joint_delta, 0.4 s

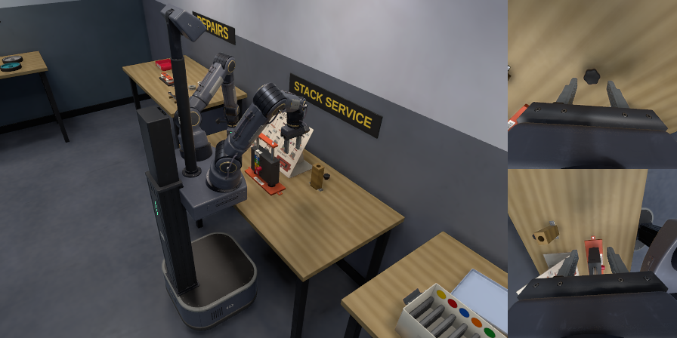R joints 31 17 45 113 -34 65 -60, 388 -211 1041, 0 1 -100, -100 -1 0, 54. L joints 3 51 -33 110 22 17 92, 391 350 786, 0 0 -100, 71 71 0, 56. Torso joints 559. Base. Camera -499 -1262 1897, 44 68 -58, 84 -54 0

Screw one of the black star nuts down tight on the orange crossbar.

L550556541475517455486500 B500500500
